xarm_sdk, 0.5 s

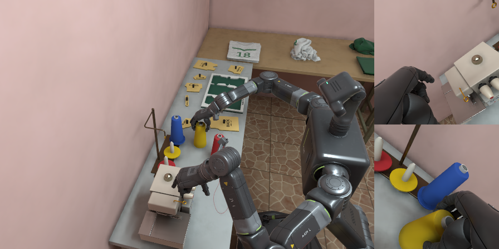R 569 -212 126, 0 0 -100, 100 1 0, 49, tips 15 16 125, 21 81 125, 4 80 125, -12 75 122, -28 77 109. L 493 325 346, 0 0 -100, -100 0 0, 72, tips 15 12 123, 15 -105 124, 6 -43 74, -10 -40 66, -21 -39 59. Base. Camera 362 848 1127, 19 -72 -67, -97 -25 -1
right.set_servo_cartesian([568.6, -212.3, 126.0, -180.0, -0.1, 90.8])
right.set_gripper_position(437)
right.move_thumb(15.3, 15.9, 124.6)
right.move_index(21.3, 80.5, 125.3)
right.move_middle(3.9, 79.8, 125.4)
right.move_ring(-12.2, 75.2, 121.7)
right.move_little(-27.7, 76.6, 109.2)
left.set_servo_cartesian([492.7, 324.5, 345.6, 180.0, -0.2, -90.0])
left.set_gripper_position(634)
left.move_thumb(15.1, 12.3, 123.0)
left.move_index(15.1, -105.4, 123.7)
left.move_middle(6.1, -43.2, 74.1)
left.move_ring(-9.7, -40.0, 66.4)
left.move_little(-21.3, -39.1, 59.4)
base.move(0.0, 0.0, 0.0)

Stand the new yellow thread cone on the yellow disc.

right.set_servo_cartesian([574.4, -208.2, 182.0, -179.8, -0.1, 91.3])
right.set_gripper_position(284)
right.move_thumb(18.5, 55.7, 111.3)
right.move_index(20.1, 53.3, 119.2)
right.move_middle(4.4, 62.8, 121.3)
right.move_ring(-12.2, 71.3, 121.7)
right.move_little(-27.7, 72.8, 109.2)
left.set_servo_cartesian([492.9, 324.1, 345.7, 179.9, -0.2, -90.0])
left.set_gripper_position(636)
left.move_thumb(15.1, 12.0, 123.1)
left.move_index(15.0, -105.7, 124.2)
left.move_middle(6.0, -43.2, 74.0)
left.move_ring(-9.8, -40.1, 65.6)
left.move_little(-21.1, -39.1, 59.3)
